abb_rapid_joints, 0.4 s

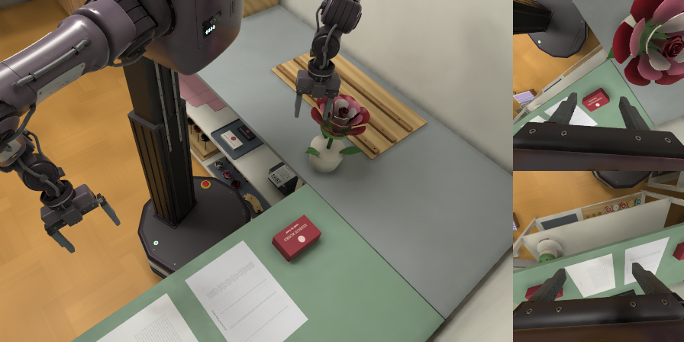R joints -41 102 -82 118 60 -10 104, 69 -450 959, 42 0 -91, 42 89 19, 110. L joints 84 53 -99 129 -69 -14 102, 361 124 1068, 10 -18 -98, 88 48 0, 70. Torso joints 914. Base. Camera 569 -635 1822, -25 54 -81, 85 52 8
T_ROB_R: MoveAbsJ [-41.2,102.2,-82.0,118.5,59.8,-10.1,104.4], vmax, fine, tool0;
T_ROB_R: g_MoveTo 110.0;
T_ROB_L: MoveAbsJ [83.8,52.6,-99.1,128.6,-69.4,-14.4,101.6], vmax, fine, tool0;
T_ROB_L: g_MoveTo 69.5;
Set_torso [914.5];
Set_base [0.0,0.0,0.0];

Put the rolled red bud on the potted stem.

Stop;
